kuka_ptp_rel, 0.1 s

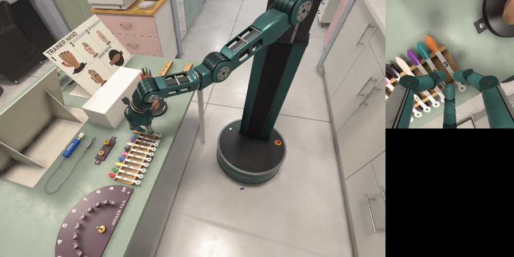R joints 36 62 40 -19 -67 -164, 561 -420 919, -13 -8 -99, -59 80 1, 15, tips 0 -16 152, 14 8 152, -13 8 153. Torso joints 621. Base. Camera 922 9 1556, -54 -30 -79, -41 91 -7

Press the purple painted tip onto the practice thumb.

PTP_REL {A1 0.03, A2 -0.10, A3 0.42, A4 0.06, A5 -0.29, A6 -0.14}
GRIP(14.4)
